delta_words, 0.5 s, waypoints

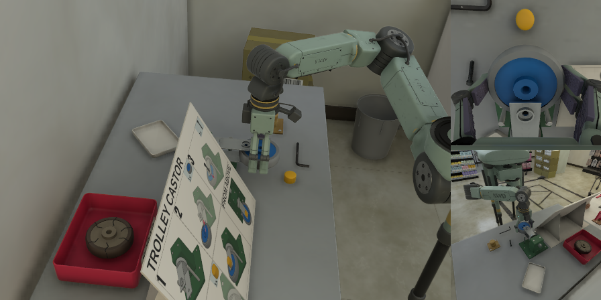R 107 760 919, 0 100 -1, -11 -1 -99, 98. Base. Camera 1653, 2 63 78, 100 -3 0

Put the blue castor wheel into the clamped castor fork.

R left 9 up 2 away 1 tipaway 0 close 9
